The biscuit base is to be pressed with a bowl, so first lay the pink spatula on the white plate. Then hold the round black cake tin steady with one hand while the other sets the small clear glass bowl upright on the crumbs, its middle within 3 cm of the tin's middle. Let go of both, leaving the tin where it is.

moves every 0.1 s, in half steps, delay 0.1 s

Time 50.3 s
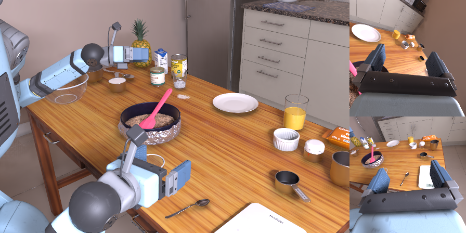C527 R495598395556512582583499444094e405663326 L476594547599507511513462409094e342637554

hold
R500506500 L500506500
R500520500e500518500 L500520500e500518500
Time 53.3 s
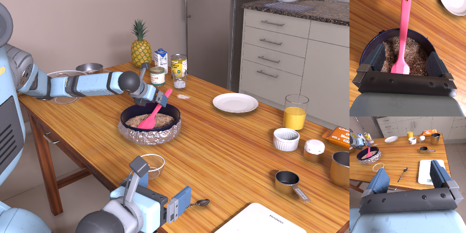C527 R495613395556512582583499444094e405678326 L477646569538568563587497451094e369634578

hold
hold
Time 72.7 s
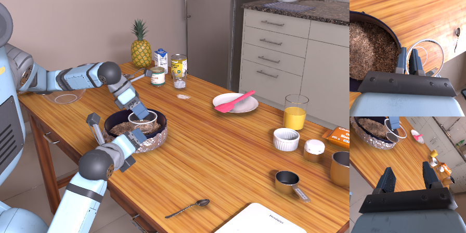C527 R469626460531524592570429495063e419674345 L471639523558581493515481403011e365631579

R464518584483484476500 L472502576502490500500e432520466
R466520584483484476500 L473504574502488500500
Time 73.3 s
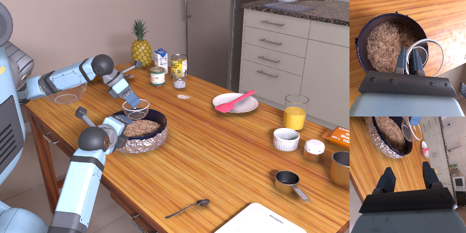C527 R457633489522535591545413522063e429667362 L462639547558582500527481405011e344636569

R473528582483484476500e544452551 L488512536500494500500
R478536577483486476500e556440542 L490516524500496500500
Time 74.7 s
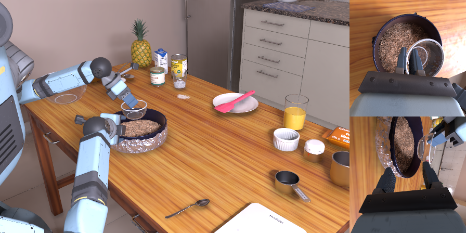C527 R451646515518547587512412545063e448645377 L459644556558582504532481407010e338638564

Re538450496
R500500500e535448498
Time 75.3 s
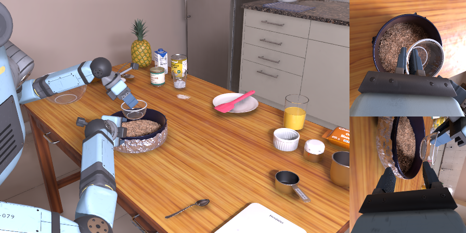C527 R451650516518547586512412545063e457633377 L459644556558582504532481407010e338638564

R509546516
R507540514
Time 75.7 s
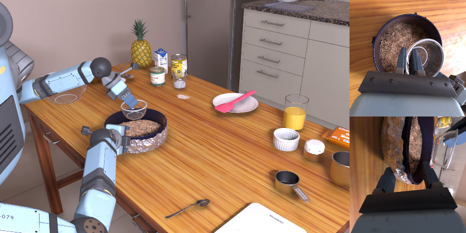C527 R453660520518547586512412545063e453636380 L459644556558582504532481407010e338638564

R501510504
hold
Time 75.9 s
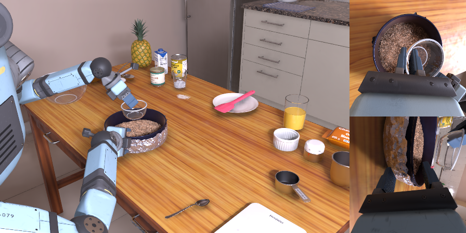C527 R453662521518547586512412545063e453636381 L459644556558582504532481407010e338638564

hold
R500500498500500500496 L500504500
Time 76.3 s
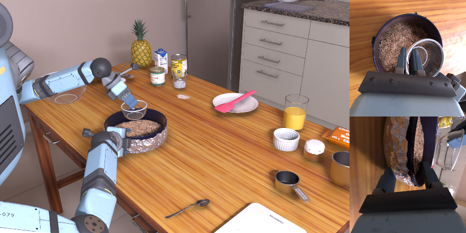C527 R453662521518547587512412545062e453636381 L459645556558582504532481407010e338638564

R500500500500500500496 L500516500
L502518500
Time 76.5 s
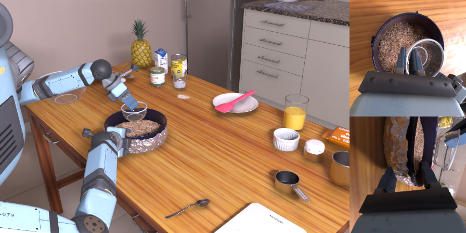C527 R453662521518547587512412545055e453636381 L459647556558582504532482407010e337638563

R500500500500500500496 L502520500
L500520502
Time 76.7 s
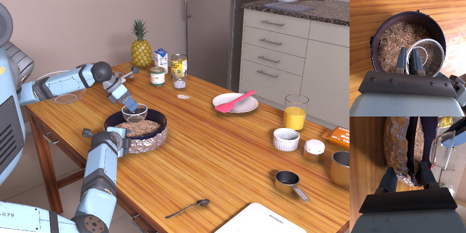C527 R453662521518547587512412545051e453636381 L459649556558582504532481407010e337639563

R500500500500500500496 L500518502
L500518500
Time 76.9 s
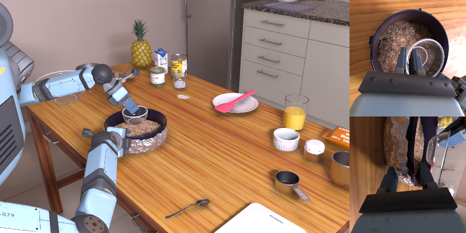C527 R453662521518547587512412545047e453636381 L459651556558582504532482407010e336639562

R500500500500500500496 L500520500e496510489
L500520500
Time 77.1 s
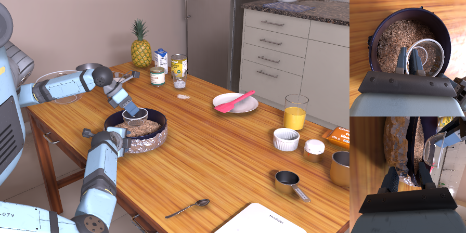C527 R453662521518547587513412545043e453636381 L459653556558582504532481407010e336639562

R500500500500500500496 L502518500
L502518500
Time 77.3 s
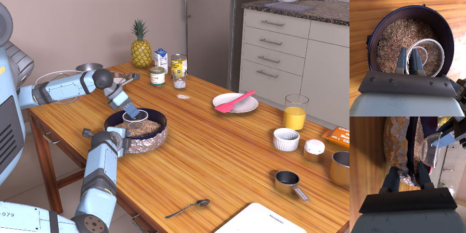C527 R453662521518547586512412545039e453636381 L459656556558582504532481407010e335641560

R500500500500500500496 L500518500
L500518500
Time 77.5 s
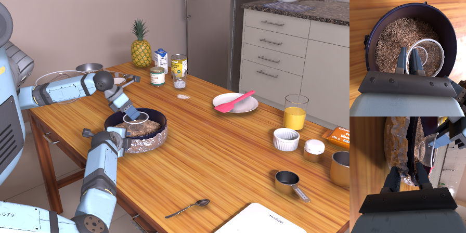C527 R453662521518547586513412545035e453636381 L460658556558582504532481407010e335641560

R500498500500500500496 L500518500
L502518500
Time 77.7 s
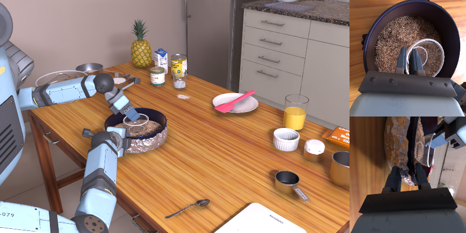C527 R453662521518547587512412545032e453636381 L460660556558582504532482407010e335641560

R502504500500500500496 L502516500
L500514500
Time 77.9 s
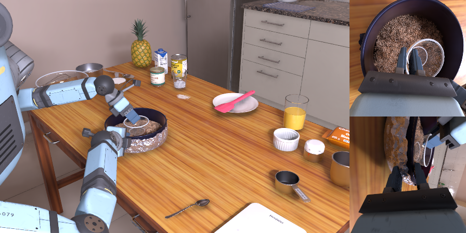C527 R453661521518547587512412545030e453635381 L460662556558582504532481407010e335642559

R501506502500500500496 L500512500
L502508500
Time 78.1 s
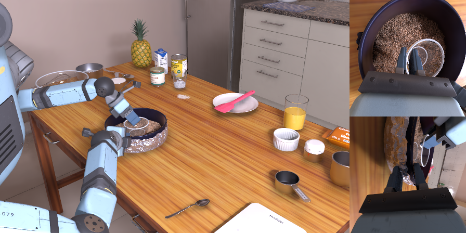C527 R453661520518547587512412545028e454635381 L460663556558582504532481407010e334642559

L501506502
hold
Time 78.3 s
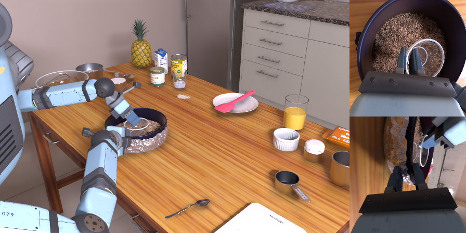C527 R453661520518547587512412545028e454635381 L460664556558581504532481407010e334642559

R501508502500500500496 L500504500
hold
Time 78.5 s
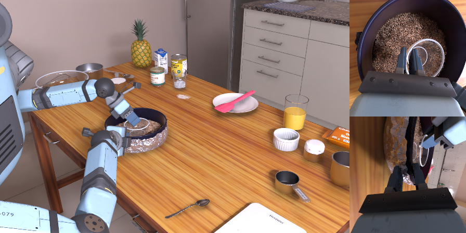C527 R453661520518547587512412545027e454635381 L460664556558581504532481407010e334642558

R501508502
hold
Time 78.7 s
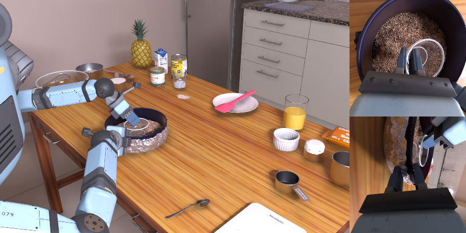C527 R453661520518547587512412545027e454635381 L460664556558581504532481407010e334642558

R501508502500500500506 L501504502500500500525
hold
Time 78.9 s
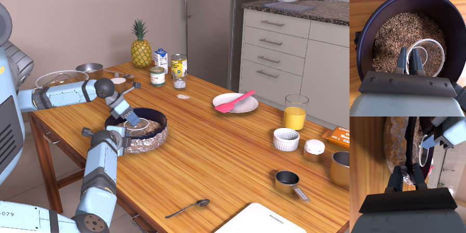C527 R453661520518547586512412545026e454635381 L460664556558581504532481407010e334642558

hold
L500500500
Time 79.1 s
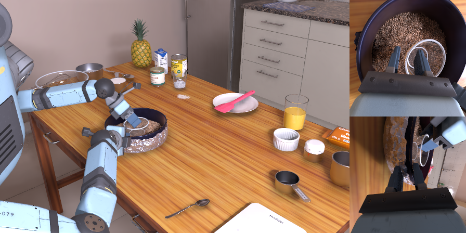C527 R453661520518547586512412545026e454635381 L460664556558581504532481407035e334642558

hold
hold
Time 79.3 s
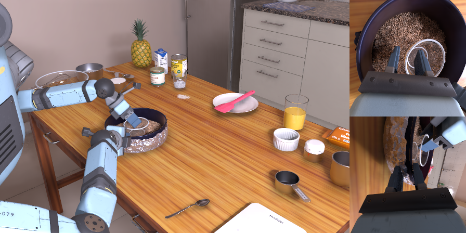C527 R453661520518547586512412545026e454635381 L460664556558581504532481407035e334642558

hold
hold
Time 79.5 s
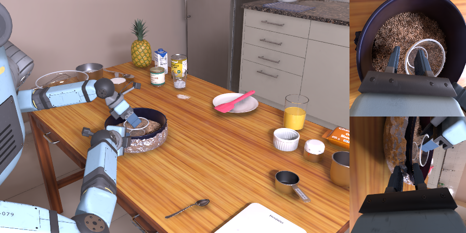C527 R453661520518547586512412545026e454635381 L460664556558581504532481407035e334642558

L501502502
hold
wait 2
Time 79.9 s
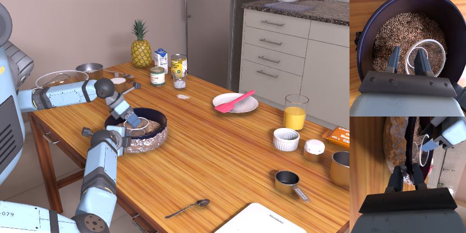C527 R453661520518547586512412545026e454635381 L460664556558581504532481407035e334642558

R500502500
hold
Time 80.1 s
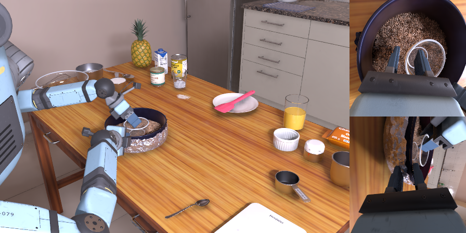C527 R453661520518547586512412545025e454635381 L460664556558581504532481407035e334642558

R501504502500500500506
hold
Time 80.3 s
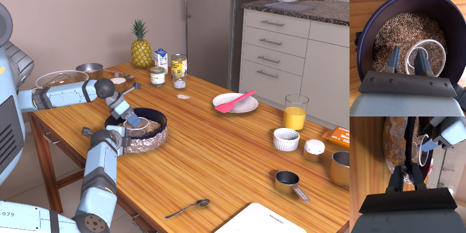C527 R453660520518547587512412545024e454635381 L460664556558581504532481407035e334642558

R500502500
R500504500500500500506
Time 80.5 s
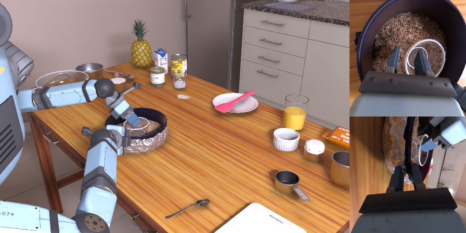C527 R453660520518547586512412545022e454635381 L460664556558581504532481407035e334642558

hold
R501506502500500500506
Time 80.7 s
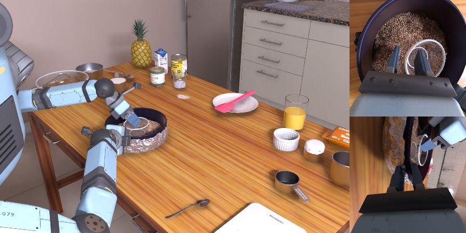C527 R453660520518547587512412545020e454635381 L460664556558581504532481407035e334642558

R501506502500500500532
L502496500
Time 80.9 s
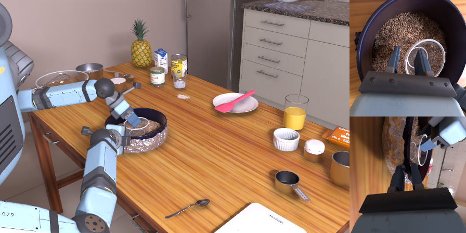C527 R453659520518547587512412545019e454635381 L460664556558581504532481407035e334642558

L502484500
R500502502 L500464502502500500500
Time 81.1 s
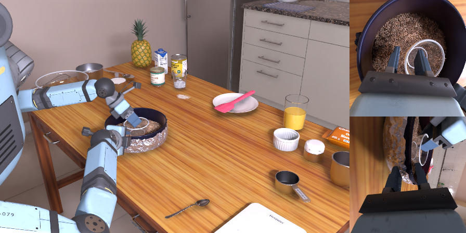C527 R453661520518547586512412545044e454635380 L460663556558581504532481407035e334642559

L497444503504498501500
R499496498 L492438517507496504500e506484518
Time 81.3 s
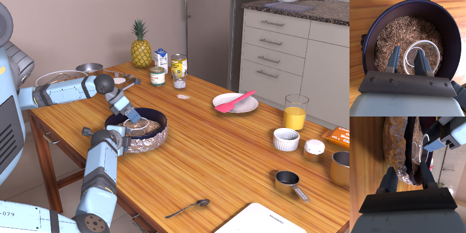C527 R453660520518547587512412545052e454635381 L460658557558581505533482407035e335641560

R500494500 L483444539513492505500
R500474498 L470466559517490506500
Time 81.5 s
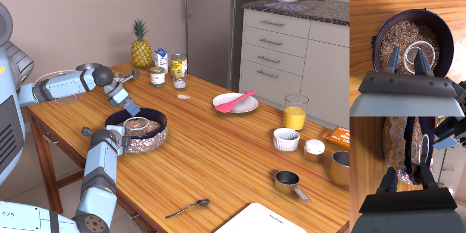C527 R453660520518547587512412545052e454635381 L459651559556582509535486407035e336639562

R498448491 L463494570517490506500
R494426482 L469520561516490504500
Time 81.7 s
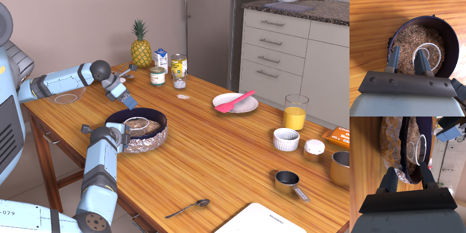C527 R453656520518547587512412545052e455634380 L455649566554583516539493408035e334636563

R491412475 L480542541510494502500
R485412468 L489548522506498501500e486512480
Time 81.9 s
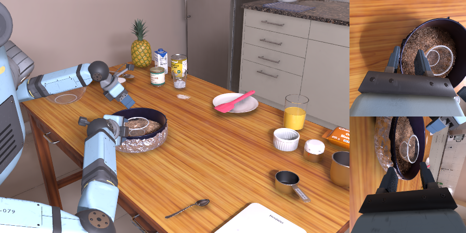C527 R452647517518547587512412545052e457631379 L452652572553582522542498409035e331635561

R478420460 L496540509
R478438460 L500528502
